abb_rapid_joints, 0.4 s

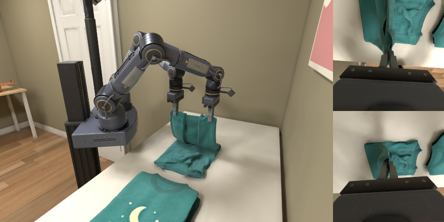R joints 13 40 19 77 -35 69 51, 555 -257 229, 0 0 -100, -58 -82 0, 6. L joints -51 53 -5 80 -10 62 18, 396 -149 227, -1 0 -100, -58 -82 0, 5. Torso joints 585. Base. Camera 246 -1078 580, 10 93 -34, 99 -11 -1
T_ROB_R: MoveAbsJ [12.8,39.8,18.8,77.1,-34.5,69.3,51.1], vmax, fine, tool0;
T_ROB_R: g_MoveTo 6.2;
T_ROB_L: MoveAbsJ [-51.2,53.4,-5.3,80.1,-10.4,62.3,18.4], vmax, fine, tool0;
T_ROB_L: g_MoveTo 5.4;
Set_torso [585.2];
Set_base [0.0,0.0,0.0];

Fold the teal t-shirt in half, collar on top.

T_ROB_R: MoveAbsJ [12.9,39.7,18.8,77.2,-34.5,69.2,51.0], vmax, fine, tool0;
T_ROB_R: g_MoveTo 7.1;
T_ROB_L: MoveAbsJ [-51.3,53.4,-5.3,80.0,-10.4,62.4,18.6], vmax, fine, tool0;
T_ROB_L: g_MoveTo 4.6;
